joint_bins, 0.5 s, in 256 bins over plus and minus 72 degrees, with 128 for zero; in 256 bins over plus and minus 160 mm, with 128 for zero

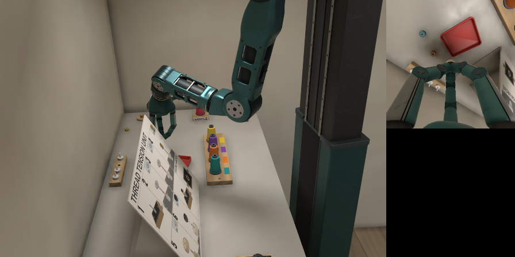R joints 43 5 99 -23 -72 -137, 340 -289 129, 6 2 -100, -11 99 1, 0, tips 0 -8 152, 7 4 152, -7 4 151. Torso joints 835. Base. Camera 426 949 822, -14 -87 -48, -98 19 -6

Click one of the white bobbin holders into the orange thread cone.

141 109 153 116 111 142 6 128 128 128 128 128 128 128 128 128 128 128 128 128
